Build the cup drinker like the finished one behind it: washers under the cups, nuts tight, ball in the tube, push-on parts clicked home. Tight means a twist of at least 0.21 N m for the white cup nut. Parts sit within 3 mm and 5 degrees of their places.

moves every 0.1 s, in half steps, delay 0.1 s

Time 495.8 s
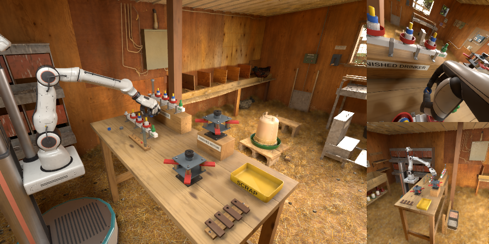C524 R442634575503598518599495513007t525546655i525585656m509564589r486560579l469560572e324546501

R487468466499466502500
R487470466500466503500
R486470464502462501500
R484472464502462501500
R485476470500466503500
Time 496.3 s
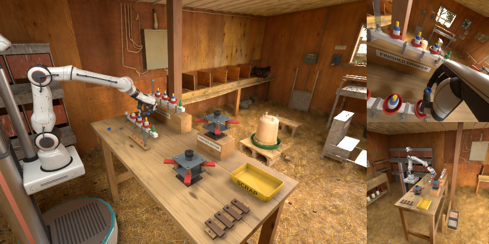C524 R439626565497598517590495544007t525546655i525585656m509564589r486560579l469560572e319545496

R489484478500474503500
R493494485500482503500
R495502489499490502500
R496504495499496502500
hold
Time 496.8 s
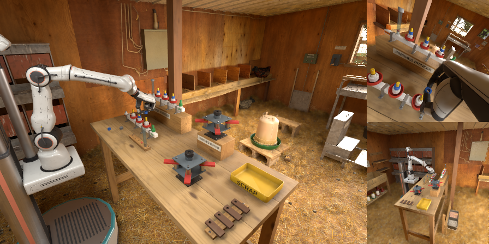C524 R436622560493598516578495562007t525546655i525585656m509564589r486560579l469560572e320545495

hold
hold
R498500499
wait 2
R498502499
R500518500
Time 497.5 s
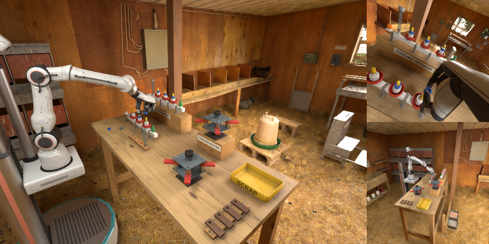C524 R436623560492598516578496563007t525546655i525585656m509564589r486560579l469560572e321545495

R499534502
R499542502
R500540500t502515493i502488495r499501500
R498530499
R498520499502500497500
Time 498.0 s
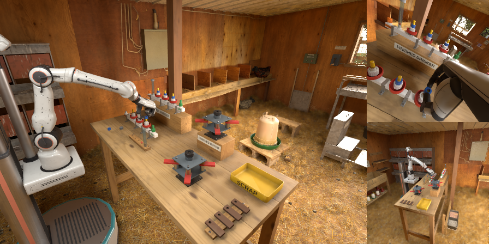C524 R436633560492598516578496563007t525547654i525585656m509564589r486561579l469560572e323545496

R493516495507500493500
R493512493512500486500
R495506494508500489500
R497506498
R500506500
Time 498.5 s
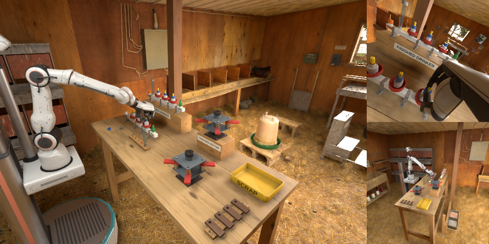C524 R436636560499598522577487563007t525547654i525586657m509564589r485561579l469560572e320545495

R502502501
R502500504
R504500505
R502500504497500505500
R502502504494500508500
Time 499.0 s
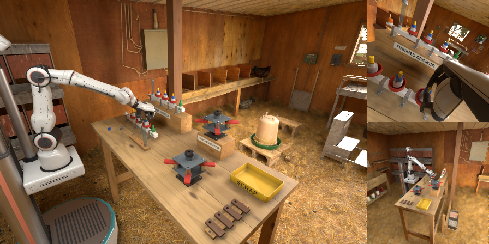C524 R436637560499598521577487563007t525546654i525585656m509564589r485561579l469560572e321545495

R502504501491500509500
R500504500493500507500
R498502499
hold
hold
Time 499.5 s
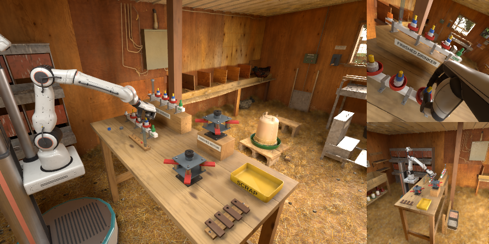C524 R436638560493598516577495563007t525546654i525585656m509564589r485561579l469560572e324546496

hold
R500502500t502519491i503485492m500500501l500500501
R500506500t504528485i505476486r500500501
R498512499t505532482i506472483
R498518499t505534481i506471482l501500500
R499526502r500501499
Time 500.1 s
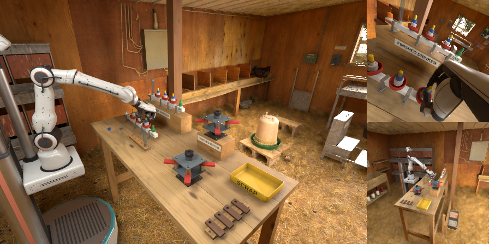C524 R436639560493598516577495563007t524546654i525585656m509564589r485561580l468560573e324546496

R499532502
R498538503t504533482i506470481m500500499
R498540503
R498540503
R498540503
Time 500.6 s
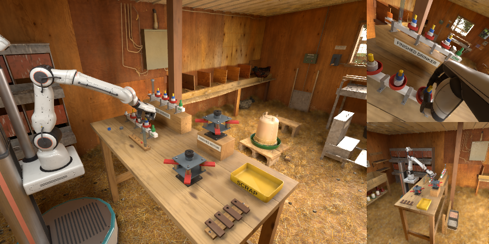C524 R436639560494598517578494563007t524546653i526585655m509564589r486561580l469560572e324546496

hold
hold
R497522500t504533485i505472485
R498506499t504529488i505476488
R498498499t503526489i504477489
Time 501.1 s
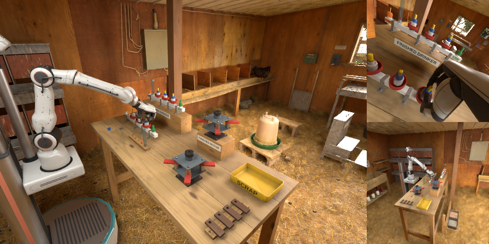C524 R436639560493598516578495563007t524546654i526584655m509564589r486561580l469560572e325546496

R498494499t503524489i504479489
R500494500t503523489i504480489
Rt503522489i502480489
Rt504521490i500481489
Ri501482490
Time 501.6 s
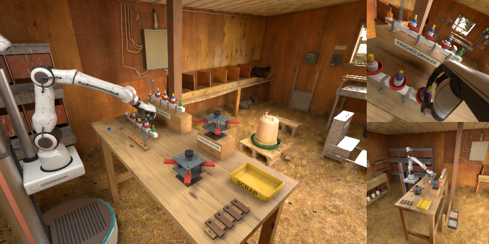C524 R436639560493598516578495563006t523546655i529584656m509564589r486561580l469560572e324546496

Rt503516493i499485492
R498498499t501505498i500495498
R498502499t501500500i503500500
Rt500499500i501501500
Rt500498500i501502500
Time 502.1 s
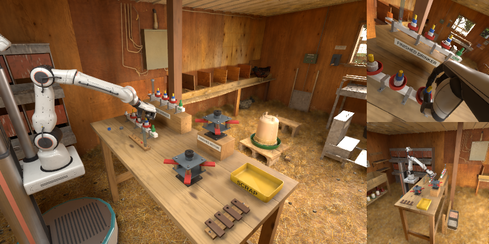C524 R436639560493598516577495563008t523545655i529585657m509564589r486561580l469560572e324546496

Rt500498500i500502500
Rt500496500i499505500m500499503r500499502l500499502
Rt501496500i497505500m500499508r500500505l500500504
Rt501499500i497503500m500499508r500497508l501498505
R500494500i497501500m500500509r500499504l502497508
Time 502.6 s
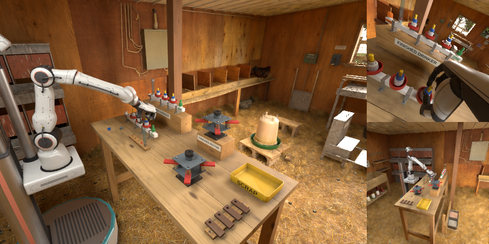C524 R436639560493598516577495563015t523541655i528591657m509563592r486561582l468559574e324546496

R500470500i498500500m500500508r500496506
R498446499t500499500i498502500m500499507r500497505l501498504
R491442499500502500500t500495500i499505500l500500503
R479452502500506500500r500500503l500500502
R449472510498512499500t500497500i499503500r500501502
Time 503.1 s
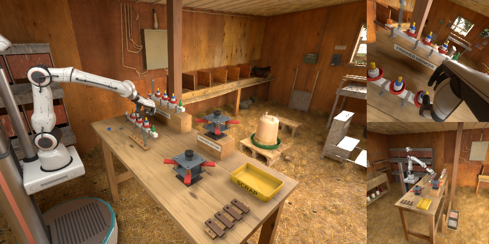C524 R435629560493598516578495562019t524538655i524595657m509562605r486556592l469556584e321545495

R422494516494518498500
R411508518494522498500
R413516520495522497500
R413524520494520498500
R419526519494518498500
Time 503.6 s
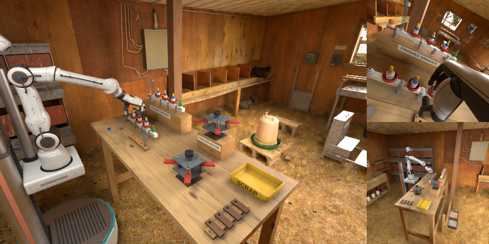C524 R414630565499599513588495547021t524537655i524597657m509561605r486557593l469556584e302544488

R421528518496520499500
R423528519496520499500
R421532518494520501500
R419534519494520501500
R409540522493524503500
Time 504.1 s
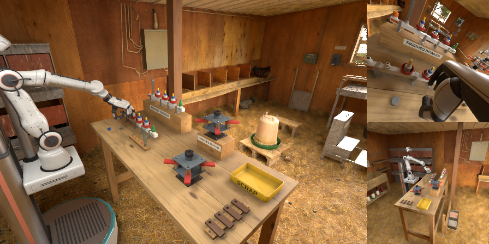C524 R395637569503600509595494531021t524537655i524597657m509561605r486557593l469556584e294546477

R406546522493526503500
R407548521494524501500
R409552522493522503500
R416554519492522504500
R432550516493518503500
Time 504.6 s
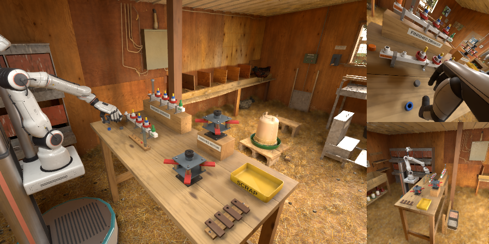C524 R368650576506600503600494507021t524537655i524597657m509561605r486557593l469556584e302546475

R454540509495512504500
R475530504497508505500
R490518500
R497510498
R500504497
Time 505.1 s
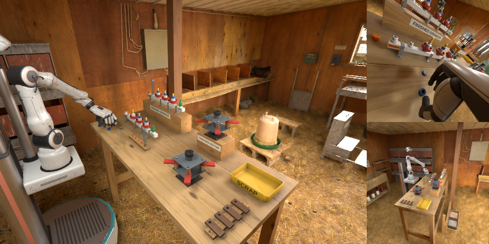C524 R358659578506600500600494499021t524537655i524597657m509561605r486557593l469556584e307544485

hold
hold
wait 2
R503512507t500503500i500499500
R505524513t501507498i501496498m500500499r500500499l501500499
R505526511t500504500i500497500m500500501r500500501l501500500
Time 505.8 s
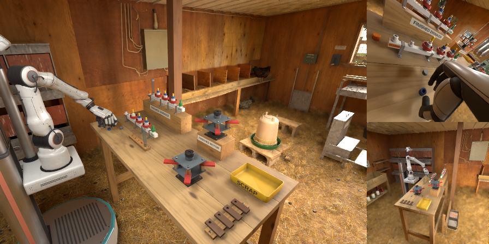C524 R358660578505600500600495499021t524537655i524597657m509561605r486557593l469556584e307544487

R502520501t500501499i500498499m500501500r500501500
Rt500505498i501494498m500500497r500501497l500500498
Rt501511496i502488495m500499495r500500496l500500496
R501498498t500498501i500500501m500500501r500500501l500500501
Rt500501500i500498500m500501501r500500501l500500501
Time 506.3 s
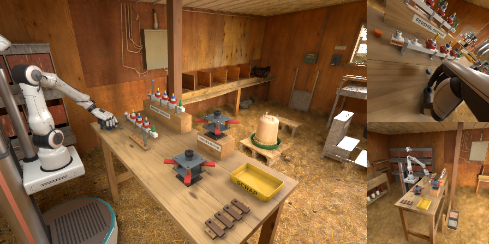C524 R359664580505600500600495499007t525546652i525588654m509561602r486557591l470556582e307544491

Rt500506498i501493498m500501497r500501497l500501497
Rt501513496i502487495m500500495r500500496l501501496
Rm500500495r500500496l501501496
Ri501490497m500500496r500501496l501501497
Rt501506498i501494498m500500496r500501496l501501497
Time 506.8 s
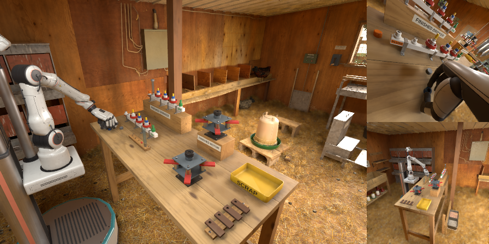C524 R359664580505600500600495499006t525547653i525586654m509562598r486557588l470557579e307544491

Rt501504499i501496499m500500496r500501496l500501497
Rm500500496r499501496l500501497
Rm500501496r499501496l500501497
Rt500506498i500495498m500501497r499501497l500501497
hold
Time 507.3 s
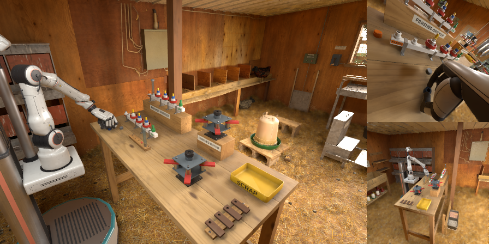C524 R359664580505600500600495499006t525547654i526586655m509562591r486559581l469559574e307544491

Rm500501499r500502499
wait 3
Ri501494498
hold
hold
Rt500503499i500497499
Rt500500499i500500499
Rt500499500i500501500
Rt500498500i500502500
Rt500498500i500502500
Rt500497500i500503500
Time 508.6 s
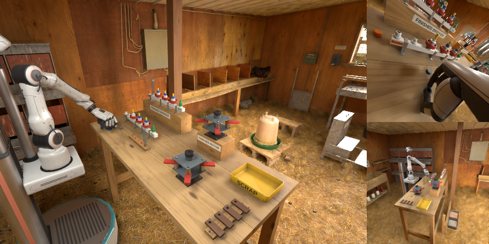C524 R359664580505600500600495499009t525546653i525588655m509564589r486561580l469559572e307544491

Rt500492500i499507500m500499506r500500504l501498504
Rt500493501i499506501m500498510r500499506l500498504
Rt499495501i499504501m500498511r500499504l501497508
Rm500500508r500496506l500499505
Ri500501500m499500505r500497505l500500504
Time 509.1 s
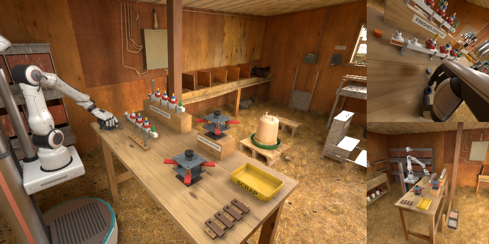C524 R359664580505600500600495499019t524538654i524595656m509562599r486560585l469557577e307544491

Rm499500503r500498505l501500502
Rm500500502r500500503l501500502
Rr500500503l501500502
Rl500500502
Rr500501502l500499502
hold
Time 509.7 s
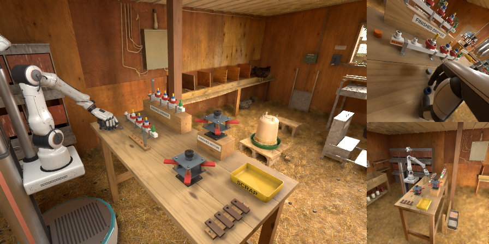C524 R359664580505600500600495499021t524537654i524596656m509562605r486556592l470556583e307544491

hold
hold
R501500498
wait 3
R501472498500498500500
R501450498500494500500
R500460500500482500500
R500482500500470500500
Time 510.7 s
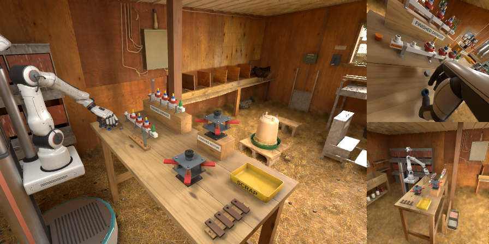C524 R359659580505600500600495501021t524537654i524596656m509562605r486557594l469555585e307544487

R500494500500468500500
R500498500502474501500
R500504500502478501500
R500506500500480500500
R500508497500486500500
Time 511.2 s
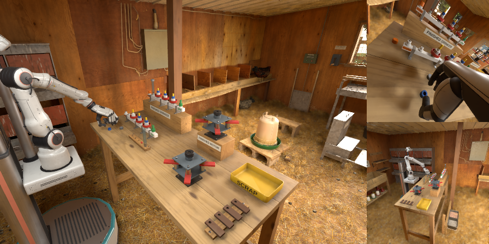C524 R359657580504600501596496526021t524537654i524596656m509562605r486557594l469555585e304545478

R501508498
hold
R500502500500498500500
hold
hold
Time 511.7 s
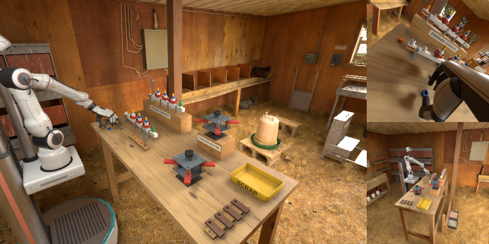C524 R359659580504600501594496532021t524537654i524596656m509562605r486557594l469555585e304545477

hold
R503512495t501505500i500496500
R505524493t500504499i500497499m500500499r500500499l501500499
R503526495t500501500i500499500m500500501r499500500l501500500
R501518498t500500499i500498500m500500501
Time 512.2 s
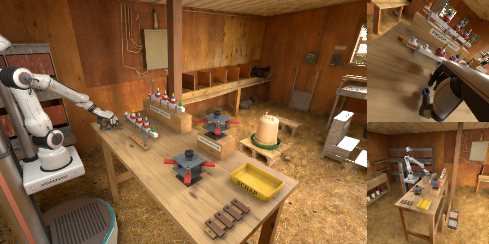C524 R360663580504600501594496533016t524540654i524594656m509562605r486557593l470555584e304545478

Rt501506498i501493498m500500497r500500497l500501497
R501502498t500499500i500500501m499500500r501500500l500500501
Rt501504500i501496499m500500499r500500499l500500499
Rt500499502i500499501m500500502r500500502l500500502
Rt500503501i500496500
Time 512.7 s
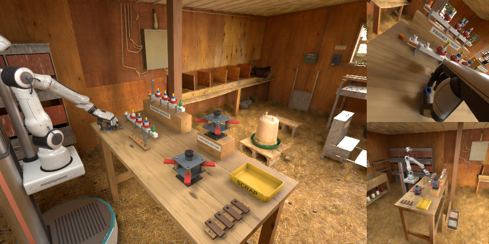C524 R360664580504600501594496533011t524543653i525590656m509561604r486557592l469556584e304545480

Rt500503501i500496501
Rt500504500i500496500l501500500
Rt500499500i500499500
Rt501504497i501495497m500501498r500500498l501500498
Rt501510496i502490495m500500496r500500496l501500496
Rt501514494i502487493m500500495r500500496
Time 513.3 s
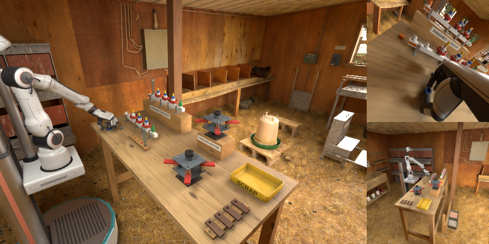C524 R360664580504600501594496533009t524544655i525587657m509561605r486557594l470556585e304545480

Ri502488494m500500495r500500496l501501496
Rt501514495i502487495m500500496r500500496l501501496
Rm500500496r500500496
Rm500500496r500501496l500501497
Rm500500496r499501496l500501497
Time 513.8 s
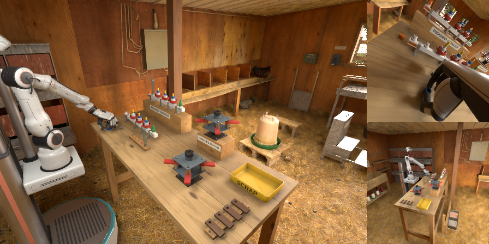C524 R360664580504600501594496533005t524547654i525585656m509562597r486557586l471557578e304545480

R500492500m500500496r499501496l500501497
R500476500m500501496r499501497l500501497
R506458502
R515442506500496500500m500502498r500502498l500501498
R529434511500494500500
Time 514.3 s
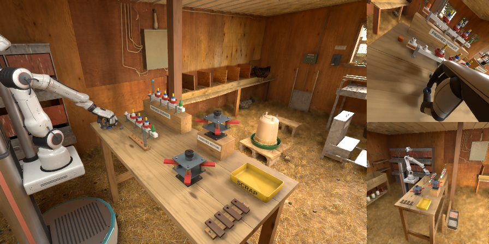C524 R360659580504600501594495533006t524547654i525585656m509563590r486558581l469559573e304545477

R545426519500490500500
R556428525500488500500t502514494r499502499
R564430530500486500500
R567436530501484498500
R570440532501484498500
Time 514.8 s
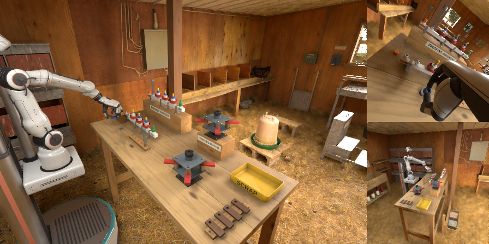C524 R372641586503600501591496542006t524547654i525585656m509564589r485561579l469559572e301545477

R573444532501484498500
R576446534501482498500
R573454532501482498500
R570462529502484497500
R559474524502488497500
